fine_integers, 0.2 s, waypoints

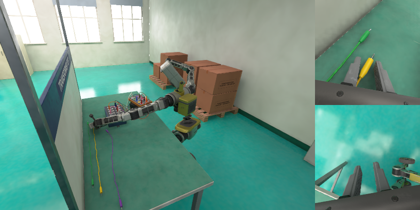R 450 -338 262, 6 -20 -98, -97 -26 0, 24. L 473 718 15, 82 -5 -57, -6 -100 0, 28. Base. Camera -777 1205 858, 60 -66 -46, -73 -68 2
44993,-33777,26224,23872,-18302,2534,2439,47312,71820,1505,27589,-809,14423,2842,0,0,0

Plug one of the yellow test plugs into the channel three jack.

45018,-33747,26224,23868,-18298,2533,2439,47313,71823,1304,27589,-809,14423,42,-3,1,-2
